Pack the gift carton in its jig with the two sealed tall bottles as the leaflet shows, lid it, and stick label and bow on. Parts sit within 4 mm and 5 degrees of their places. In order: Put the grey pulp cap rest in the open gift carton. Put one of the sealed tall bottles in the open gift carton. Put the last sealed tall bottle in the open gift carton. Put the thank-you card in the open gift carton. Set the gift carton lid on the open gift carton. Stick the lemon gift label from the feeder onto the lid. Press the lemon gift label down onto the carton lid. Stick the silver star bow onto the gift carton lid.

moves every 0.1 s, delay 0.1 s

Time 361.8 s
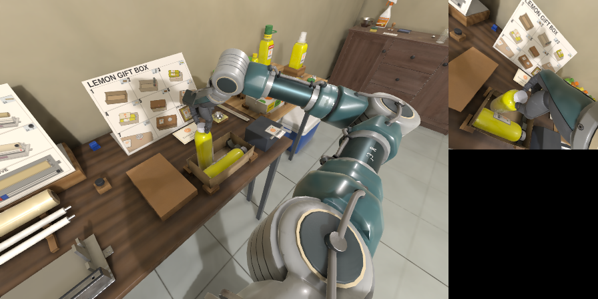C546 R483586363500600500431500572013t516527624i515565625m507545563r490543556l478542551e578555323 E444545

R520501518e508506491
R526504524501500499500
R529507526
R530512527
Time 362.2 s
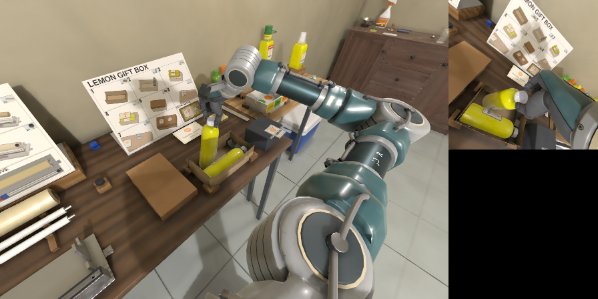C546 R493587373500600501431499572012t516528624i515565625m507545563r490543556l478542551e582557320 E444545

R529516526
R527519525501500498500e506504492
R526523523e504505494
R524526522501500498500
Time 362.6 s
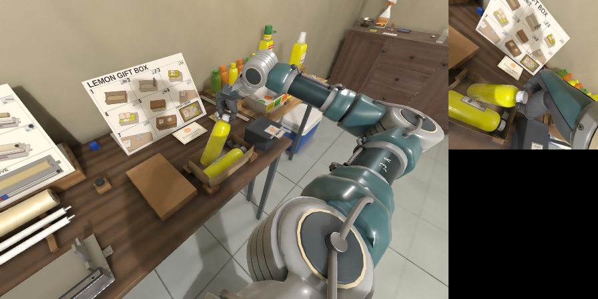C546 R504594384501600502431499572012t515528624i515565625m507545563r490543556l478542551e585559316 E444545

R522529519501500498500
R514530511505500499500
R506532502509499500500
R496532491512499501500e509506487
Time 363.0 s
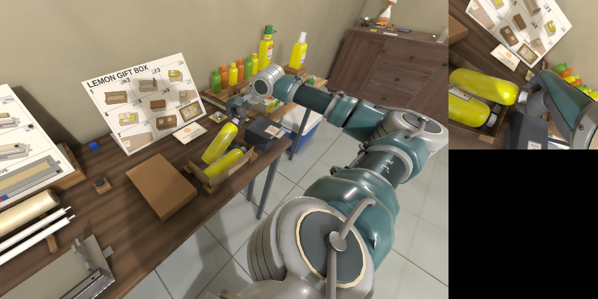C546 R511606389502600507431496572012t514528624i515564625m507545563r490543556l478542551e587559312 E444545

R490530485514499501500
R489527486511499501500
R493525491507499501500
R496523495504499500500
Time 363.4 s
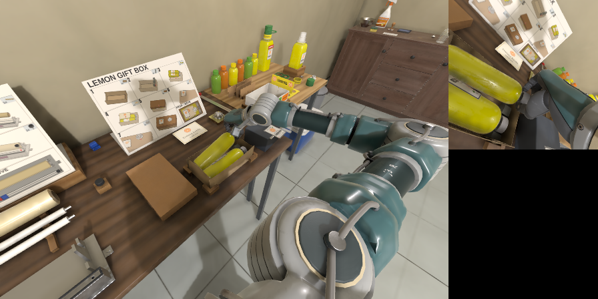C546 R507618386500597522430484570012t515528624i515564625m507545563r490543556l478542551e590561309 E444545

R497519496503499500500
R498512497
hold
hold
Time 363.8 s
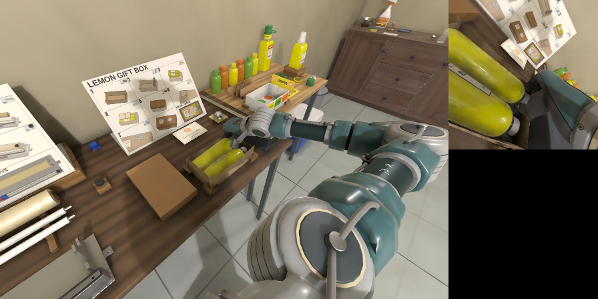C546 R507623385500597524430483569011t515528624i515564625m507545563r490543556l478542551e589561309 E444545

hold
Rt503532485i506471485
Rt502525490i504478490m500500501
Rt500509497i501492497
Rt500500499i500500499
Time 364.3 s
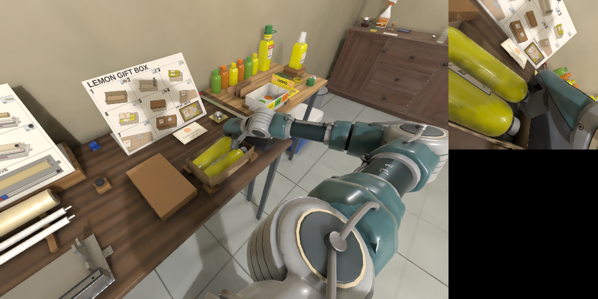C546 R507623385500597524430483569003t515534623i517556623m507546561r490543556l478542551e589561309 E444545

Rt500500499i500501499
Rt500499500i500501500
Rt500499500i500501500
Rt500497500i500503500r500500501
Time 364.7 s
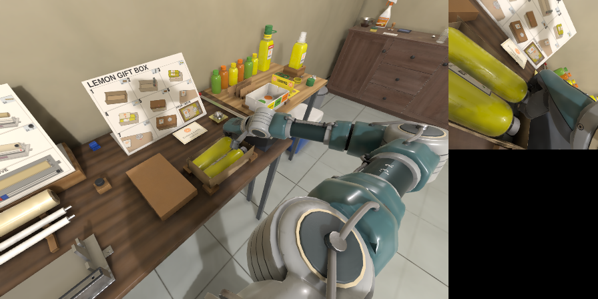C546 R507623385500597524430483569007t515531623i516559623m507546562r490543556l478542551e589561309 E444545

Rt500497500i500503500
Ri500502500
hold
R499500498
R497499497t501500500
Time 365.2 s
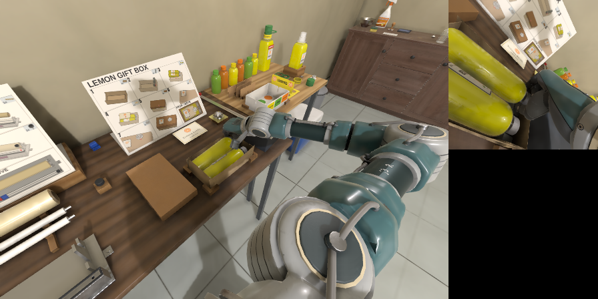C546 R507623385500597524430483569012t515527623i516564623m507546562r490543557l478542551e589561309 E444545

R495498495i500498499
R494499494
R494500493t501501499i501497499
Rt501502499i501496499
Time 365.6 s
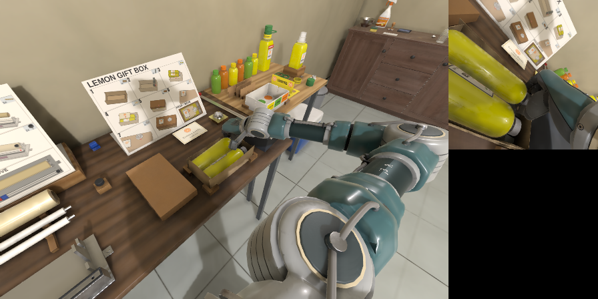C546 R506623384501597524430483569014t515527623i515564623m507546562r490543557l478542551e589561309 E444545

hold
Rt501502500i501495499
Rt502503500i502494499
Rt502500501i502498500m500499503r500499502l500499501
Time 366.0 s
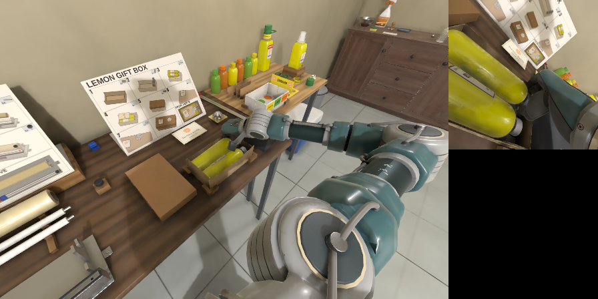C546 R505623384501597524430483570013t515527623i515565624m507546562r490543557l478542551e589562309 E444545

R498498496503499503500t501497501i501502501m500499506r500498504l501497503
R500498497505498505500t501495501i501504501m499499506r500499504l501498505
R501498497506497507500t501494501i501505501m499500506l500499503e507511486
R503499499506497506500t501495501i501504500m500500506r500500502l500500502
